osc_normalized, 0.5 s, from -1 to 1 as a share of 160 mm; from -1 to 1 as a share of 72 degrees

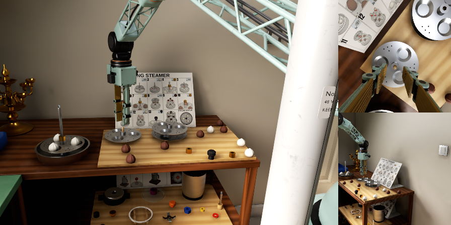R 938 406 108, 1 0 -100, -87 -50 -1, 46. Camera -272 401 546, 93 -16 -32, -16 -99 3

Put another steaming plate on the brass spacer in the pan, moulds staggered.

[-0.002, 0.000, -0.302, 0.000, 0.000, -0.006, 0.48]
